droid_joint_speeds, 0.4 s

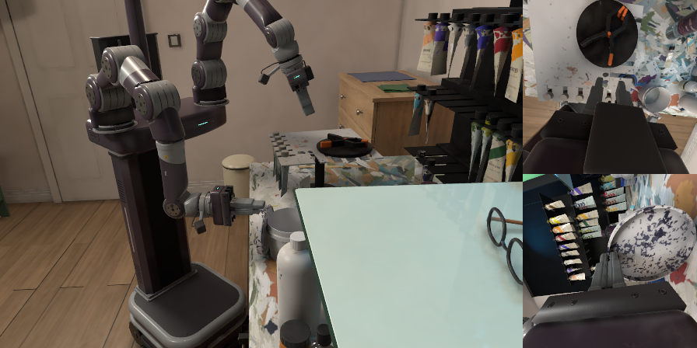R joints 2 58 46 76 -33 -93 -91, 559 -85 910, 86 52 2, 2 1 -100, 4. L joints -8 13 19 94 -23 43 68, 501 189 1098, 25 24 -94, 71 -71 1, 26. Torso joints 744. Camera 1157 -685 1370, -64 65 -40, 73 69 -4

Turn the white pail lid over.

[0.00, 0.00, 0.00, 0.00, 0.00, 0.00, 0.00, 1.00, -0.02, -0.04, 0.11, -0.01, -0.42, -0.73, -0.18, 0.72, 0.000]
